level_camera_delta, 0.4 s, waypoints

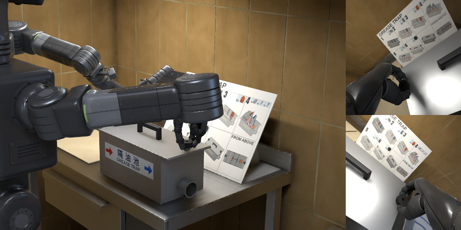R 45 547 1529, -1 100 -1, 72 1 70, 24, tips 15 29 124, 24 68 125, 7 66 125, -10 40 64, -21 39 57. L -174 547 1783, 0 100 0, -72 0 -69, 24, tips 16 -28 124, 24 -66 125, 6 -68 125, -10 -40 61, -21 -40 55. Base. Camera 723, 0 29 96, 100 -1 0

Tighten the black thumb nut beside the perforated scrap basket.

R500499501500587500485t503525491i498486497m499485495r500500495l500501496 L499500501500586499485t501474490i498512496m500513495r500499495l500500497 B500500500
